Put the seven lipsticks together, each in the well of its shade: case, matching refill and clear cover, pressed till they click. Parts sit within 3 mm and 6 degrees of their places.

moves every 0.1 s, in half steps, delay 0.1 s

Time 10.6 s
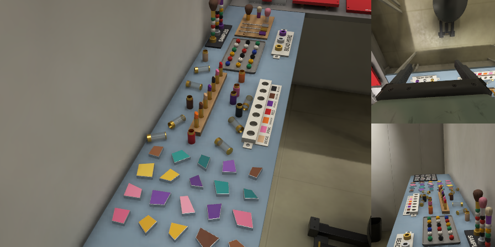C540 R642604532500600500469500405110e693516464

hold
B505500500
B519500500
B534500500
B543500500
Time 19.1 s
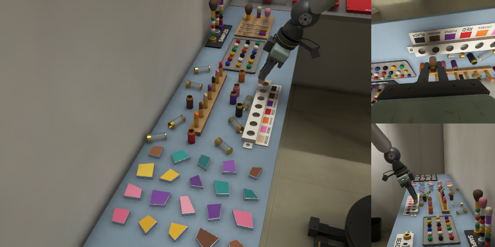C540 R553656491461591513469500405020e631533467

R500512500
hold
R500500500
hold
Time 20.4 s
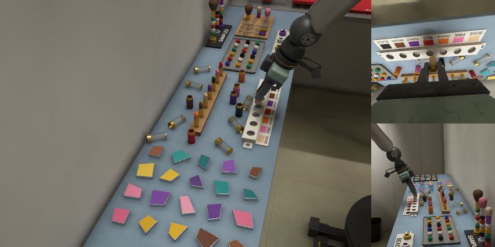C540 R544655462461591513469500405020e628535445

R465500393
R469504409
R479512431
R489516464
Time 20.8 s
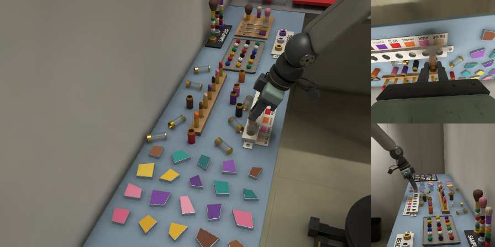C540 R538657441462591513469501405020e626540431

R495514489
R498508500498500500500
R500504502
hold
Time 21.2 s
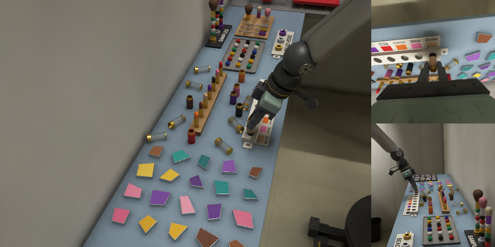C540 R537658441461591512469500405020e625541431

hold
R500500500
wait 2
R500506500
R500512498500500498500
R500518498
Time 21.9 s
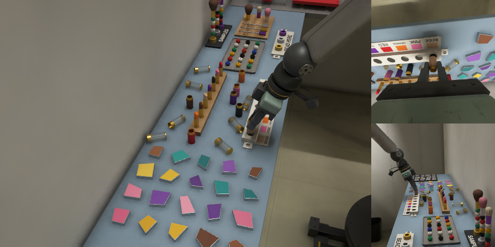C540 R537660441462592512469500405020e624542431

R500522500
R500522502
R498516500
hold
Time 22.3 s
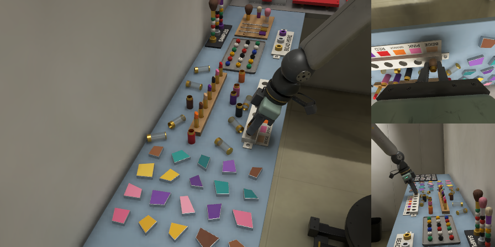C540 R537663441462592512469500405020e622544430

hold
R498500500500500500510
R498500500500500500509
hold
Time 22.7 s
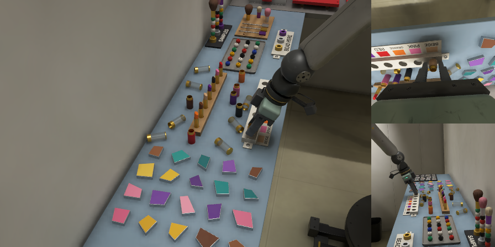C540 R537664441462592512469500405029e622544430

hold
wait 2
R500474500
R496446499
R468440498500494500500
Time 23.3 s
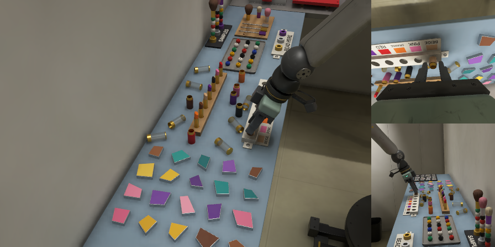C540 R537658441462592512469500405029e624541431

R435454496500488500500
R406478495500482500500
R390496490500478500500
R385508492500478502500
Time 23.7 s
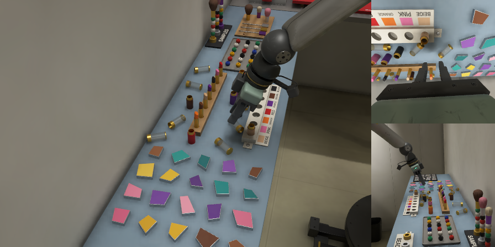C540 R518652439461592507482500402029e616548437

R388512491500480502505
R409516492500484502500
R435518494499488502500
R466518496499492502500
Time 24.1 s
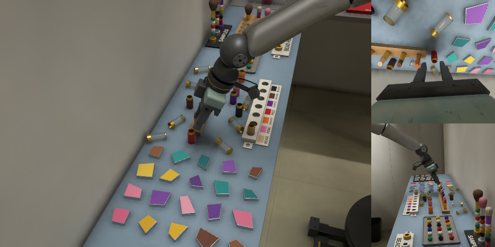C540 R497655438460592502495500400034e604564442

R488516501
R500510498
hold
hold
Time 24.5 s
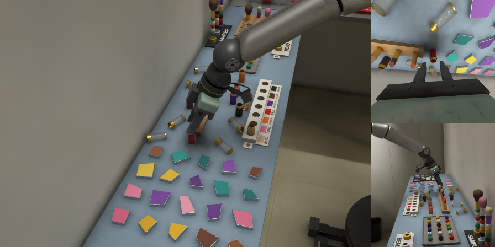C540 R497657437459591502495500400034e603567442

R500500500
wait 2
R498516500
R498530500
R498528500
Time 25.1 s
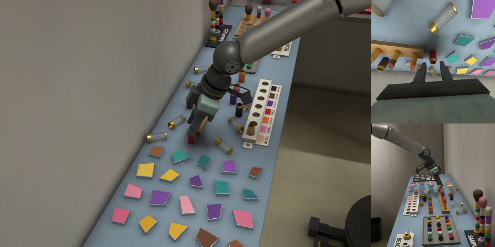C540 R496660438459591502495500400034e602568442

R500518500
R500510500
R500506500
R500502500
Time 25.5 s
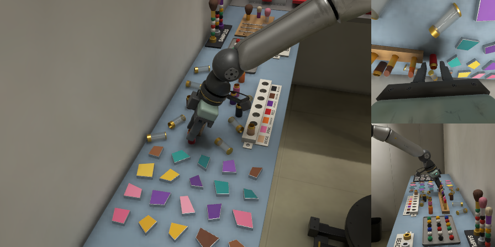C540 R496663438459591502495500400034e601570442

R500502500500500500466
hold
hold
hold
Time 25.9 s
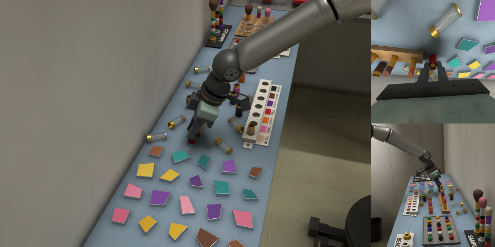C540 R496663438459591502495500400020e601570442

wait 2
R505470503
R515440509500502500500
R540422527500506500500
R567426545501510498500
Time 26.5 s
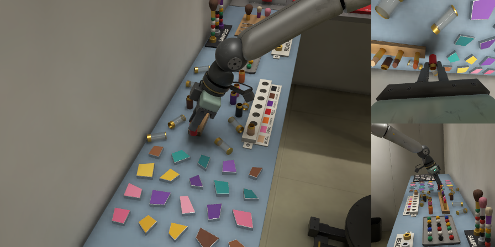C540 R500653440459591503493500400020e606560443

R589444560500514498500
R603472567500516500500
R606494570500516500500
R607506572501516498500
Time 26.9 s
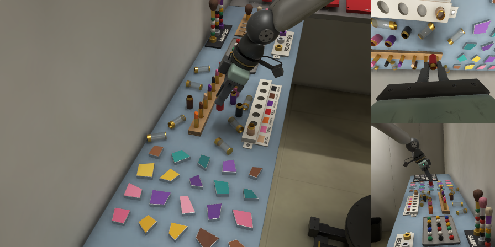C540 R522645454459591507482500402020e621541447

R607522572501516498500
R601532566500516500500
R579540552500512500500
R555544538500508500500
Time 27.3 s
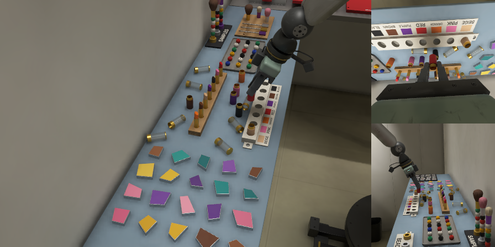C540 R543651468460591512472500404020e629534451

R528536520
R510522506500502498500
R500510500
R498504500
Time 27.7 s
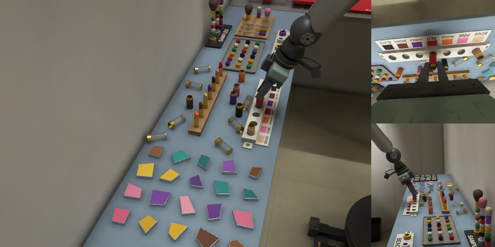C540 R547657471462591512469500405020e628535452

hold
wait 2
R500506498
R498512499502500500500
R498518500
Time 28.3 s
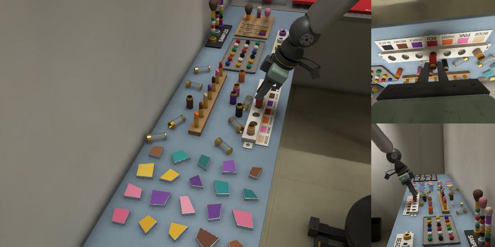C540 R547658471462591512469500405020e627536451

R500520500
R502518500
R500512500
hold
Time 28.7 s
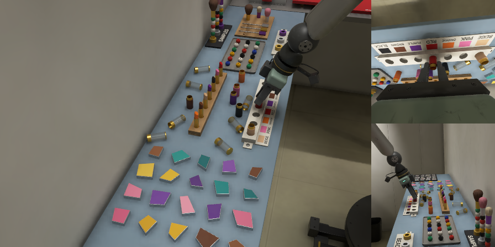C540 R547662471462591513470501405020e624538451

hold
R500500500
hold
R500500500500500500510
R500500500500500500509
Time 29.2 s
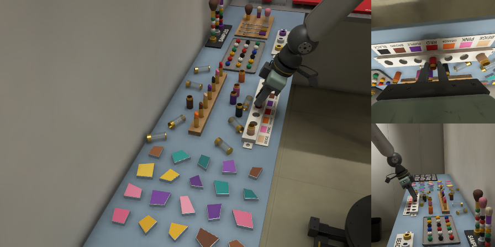C540 R546662471462591513469501405030e624538451

hold
hold
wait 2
R489478507500500498500
R475460515499500494500
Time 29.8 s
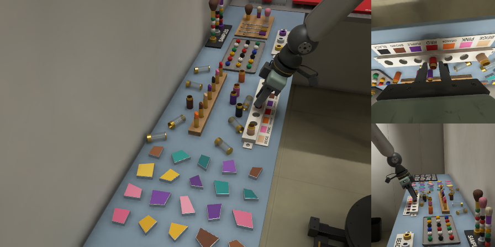C540 R545660471462592513470501405029e625537451

R450460531495500489500
R428474543494500485500
R432494542494500485500
R449508527495500489505
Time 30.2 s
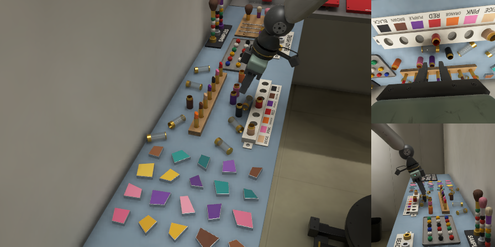C540 R533655479472595509470500405029e619543459

R473514515
R491514504
R500508500
R500504502
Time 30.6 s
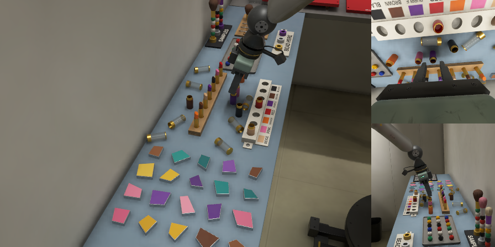C540 R529657481474596508469500405034e616547461

hold
hold
hold
R500520500
R500538500
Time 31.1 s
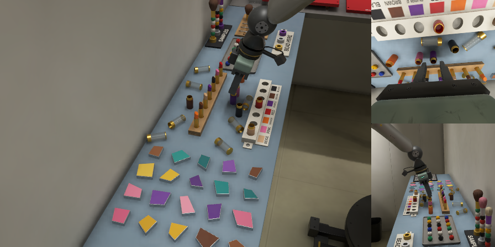C540 R529658481473596509469500405034e615547461

R500536500
R500522500
R500514500
R500508500
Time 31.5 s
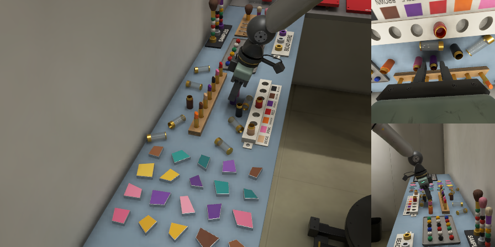C540 R529665481473596509469500405034e612550462

R500502500
R500500500500500500466
hold
hold
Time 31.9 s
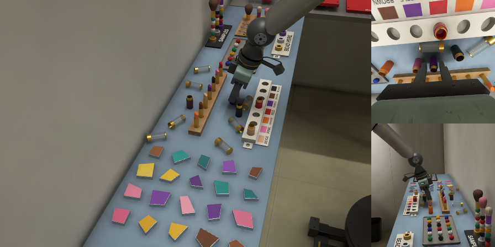C540 R529665481474596508469500405020e612551462

hold
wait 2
R506474500
R518450500
R555450499
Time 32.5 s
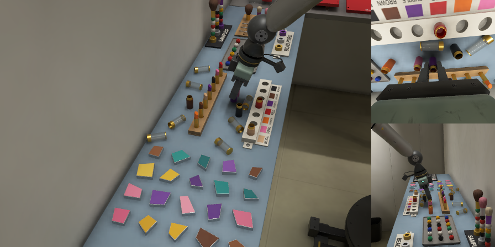C540 R531660481473596509469500405020e616547461

R588466499
R592488498
R572508499
R537518499
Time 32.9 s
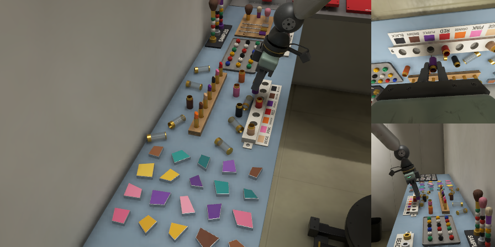C540 R549656481473596509469500405020e627536461

R512516499
R500512500
R500506500
hold
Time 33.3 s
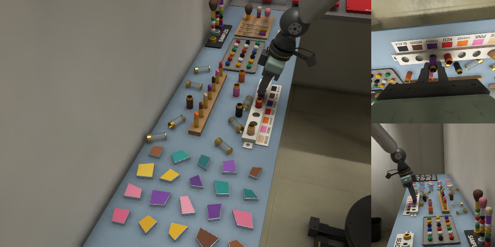C540 R550659481474596509469500405020e626536461

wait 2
R500506500
R500512498
R500518498
R500522500
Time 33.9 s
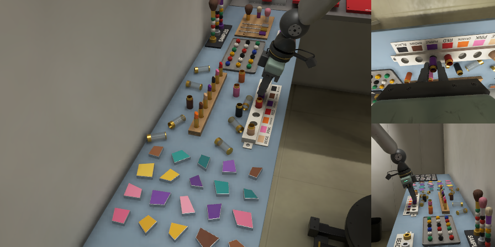C540 R550661481474596509469500405020e625538461

R500518500
R500510500
R500504500
hold
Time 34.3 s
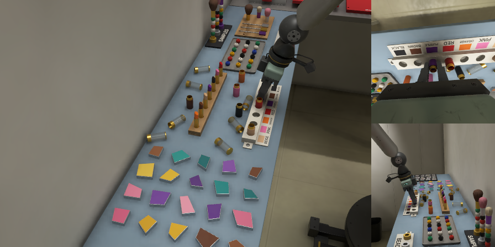C540 R550664481474596509469500405020e623539462

hold
R500500500500500500510
hold
hold
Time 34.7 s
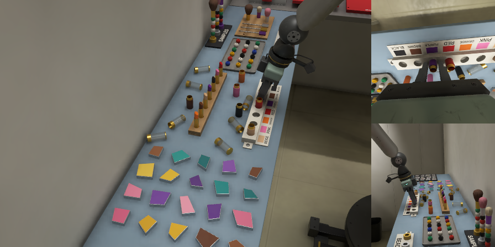C540 R550664481474596508469500405030e623539462

hold
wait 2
R500472500
R493446504
R457450525
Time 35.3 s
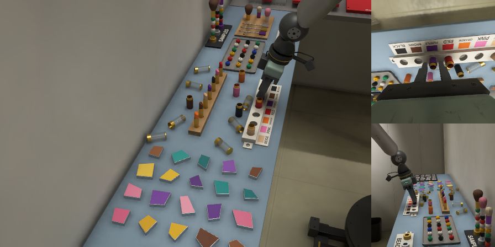C540 R550658481473596509469500405030e626536461

R421472547
R418494549
R437506538500500500505
R466514521
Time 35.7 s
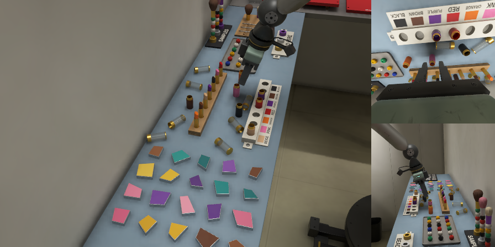C540 R534655491474596508469500405035e619544467

R489514505
R500508500
R500504500
R500502500
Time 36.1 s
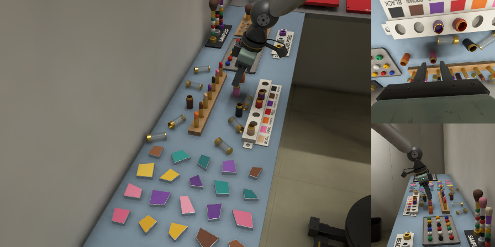C540 R532657491474596508469500405035e617546467

hold
hold
R500520500
R500536500
R500536500
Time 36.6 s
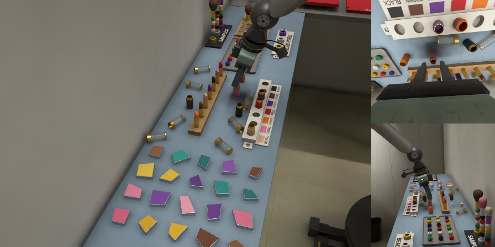C540 R532660491474596509469500405035e615548468

R500524500
R500512500
R500506500
hold
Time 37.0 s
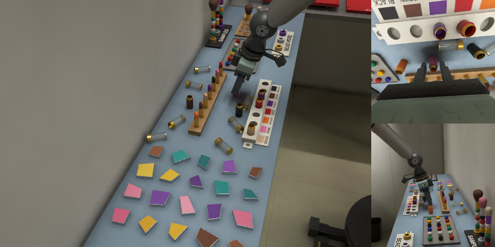C540 R532665491474596509469500405035e614550468

hold
R500500500500500500466
hold
hold
